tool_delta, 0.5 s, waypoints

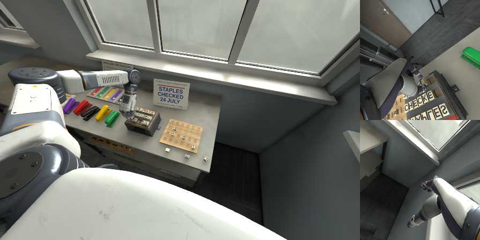R 548 368 23, 0 100 0, 38 0 93, 96, tips 15 -12 123, 21 106 124, 4 106 125, -13 107 122, -28 104 102. L -288 545 441, 1 100 0, 32 0 95, 9, tips 15 -29 125, 15 -62 126, 7 -44 67, -10 -42 59, -22 -41 53. Base. Head 22 53. Camera 673, 0 80 60, 100 0 0

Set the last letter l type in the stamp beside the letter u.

R500499500 L500498509500500500491t501492498i501506499m500500500r500500500l500500500
